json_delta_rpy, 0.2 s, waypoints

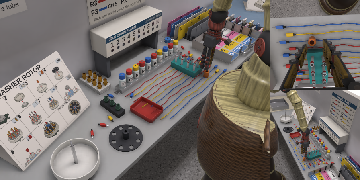R 243 -450 91, 0 0 -100, 36 93 0, 44. Base. Camera 175 729 871, 29 -70 -65, -93 -38 0

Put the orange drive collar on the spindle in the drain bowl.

{"arm": {"position": {"x": -7.3, "y": -13.8, "z": -18.0}, "rotation": {"roll": -0.7, "pitch": 0.4, "yaw": 0.0}}, "base": {"forward": 0.4, "left": -0.6, "turn_left": 0.0}}
